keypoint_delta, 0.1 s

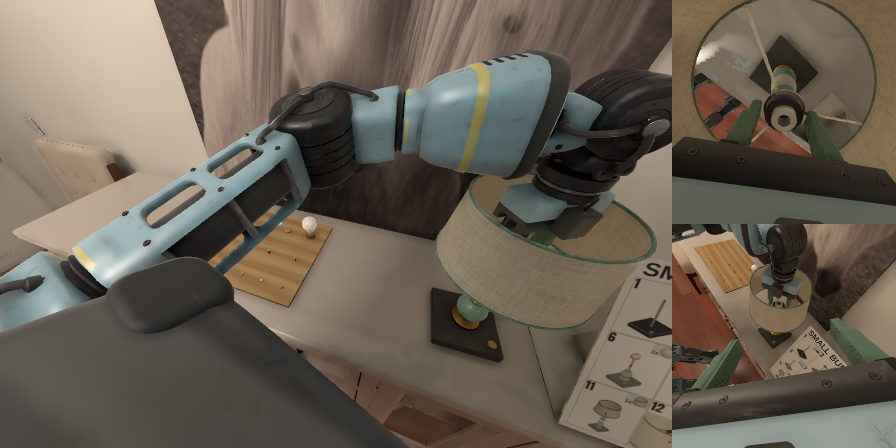R 414 38 21, -40 56 73, 71 -31 63, 110. L 280 271 241, 1 100 0, 98 -1 19, 55. Base. Head 35 41. Camera 505, 0 65 76, 100 0 0

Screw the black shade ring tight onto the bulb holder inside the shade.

R500500500 L500500500482500497518500504
